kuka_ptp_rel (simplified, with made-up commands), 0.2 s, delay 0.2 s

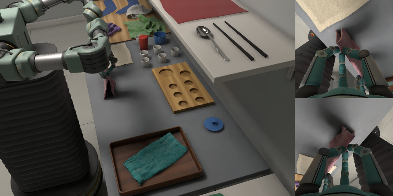R joints 97 26 -97 114 -117 100 57, 425 -72 125, 0 0 -100, -100 -1 0, 6, tips 0 -3 143, 11 11 148, -10 11 148. L joints 98 29 -98 116 -117 100 57, 424 92 125, 0 0 -100, 100 1 0, 9, tips 0 5 144, 11 -13 148, -9 -12 147. Torso joints 329. Base. Camera 389 -1199 899, 15 75 -65, 97 -25 -6

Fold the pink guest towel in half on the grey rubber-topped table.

R: PTP_REL {A1 0.03, A2 0.04, A3 0.06, A4 0.17, A5 0.02, A6 0.05, A7 0.11}
R: GRIP(4.4)
L: PTP_REL {A1 0.16, A2 0.06, A3 0.06, A4 -0.05, A5 0.15, A6 0.09, A7 -0.15}
L: GRIP(5.0)
